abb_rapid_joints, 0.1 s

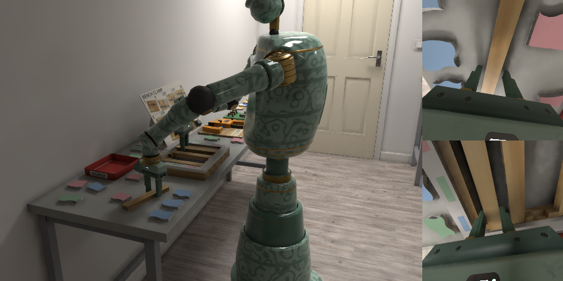R joints 32 21 -46 95 79 -126 -71, 420 -142 45, 1 0 -100, 34 94 0, 29. L joints 82 34 -120 71 109 -61 108, 500 272 19, 0 0 -100, 79 -61 0, 46. Torso joints 440. Base. Camera 235 1647 708, 3 -94 -33, -100 -3 -1
T_ROB_R: MoveAbsJ [32.4,21.1,-45.5,95.4,79.5,-125.9,-70.8], vmax, fine, tool0;
T_ROB_R: g_MoveTo 29.1;
T_ROB_L: MoveAbsJ [81.6,33.9,-120.0,71.4,108.6,-61.5,108.4], vmax, fine, tool0;
T_ROB_L: g_MoveTo 46.0;
Set_torso [439.7];
Set_base [0.0,0.0,0.0];

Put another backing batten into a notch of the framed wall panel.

T_ROB_R: MoveAbsJ [31.8,21.0,-45.7,94.6,77.8,-124.1,-72.3], vmax, fine, tool0;
T_ROB_R: g_MoveTo 19.2;
Set_base [0.0,0.1,0.0];
